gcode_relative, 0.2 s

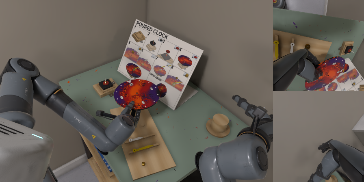R 636 -27 353, 66 73 -16, 70 -68 -21, 96, tips 17 -13 122, 29 106 123, 6 107 125, -18 107 121. L 507 360 119, 82 57 2, 3 -7 100, 0, tips 17 -39 123, 24 -54 125, 6 -53 124, -13 -51 121. Camera 129 -144 783, 46 57 -68, 77 -63 -1

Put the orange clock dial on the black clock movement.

T2 G91 G1 X4.7 Y48.1 Z-2.1 A0.5 B0.1 C1.2 S0.0
